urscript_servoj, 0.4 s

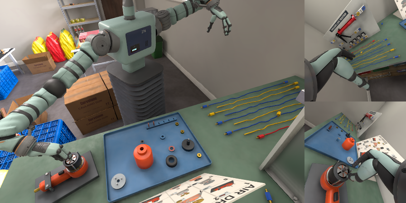R joints 14 67 25 53 137 -114 -39, 391 -620 134, 9 15 -98, 73 67 17, 14, tips 13 18 105, 13 54 105, 6 36 61. L joints 93 85 -54 124 115 -102 94, 455 233 362, 0 0 -100, -100 0 0, 81, tips 13 10 103, 18 -89 104, 3 -90 105. Torso joints 251. Base. Camera 846 -544 609, -61 47 -64, 67 73 -10
servoj([0.2376, 1.1777, 0.4293, 0.9233, 2.3959, -1.9825, -0.6850]) # right
rq_move(210) # right
set_thumb([0.013, 0.018, 0.105]) # right
set_index([0.013, 0.054, 0.105]) # right
set_middle([0.006, 0.036, 0.061]) # right
servoj([1.6158, 1.4830, -0.9509, 2.1579, 2.0028, -1.7866, 1.6471]) # left
rq_move(0) # left
set_thumb([0.013, 0.010, 0.103]) # left
set_index([0.018, -0.089, 0.104]) # left
set_middle([0.003, -0.090, 0.105]) # left
set_torso([0.251])
set_base([0.000, 0.000, 0.0000])

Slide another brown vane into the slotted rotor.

servoj([0.1107, 1.1551, 0.4578, 1.3118, 2.3844, -1.8895, -0.4937]) # right
rq_move(232) # right
set_thumb([0.013, 0.025, 0.105]) # right
set_index([0.013, 0.053, 0.105]) # right
set_middle([0.006, 0.036, 0.062]) # right
servoj([1.6176, 1.4823, -0.9507, 2.1561, 2.0044, -1.7881, 1.6468]) # left
set_base([0.000, 0.000, 0.0001])
